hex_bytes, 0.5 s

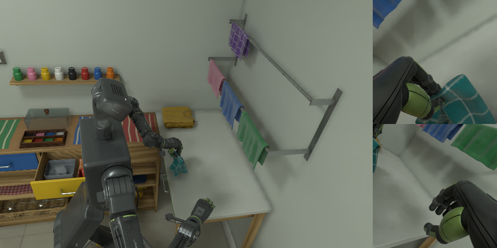R 178 1076 772, 28 81 52, 38 -59 71, 23, tips 15 28 125, 21 66 125, 4 66 125, -13 66 122, -28 69 110. L 61 1076 1126, 33 93 15, -84 36 -41, 0, tips 16 -30 124, 22 -45 124, 4 -46 125, -13 -47 122, -28 -49 109. Base. Camera 1383, 6 60 79, 100 -10 0

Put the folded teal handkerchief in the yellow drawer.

7EB8107E38037F281AC1580080080080080080080080080080080080080080080077582382287975F694FFF800800800800800800800800800800800800800800800800800800
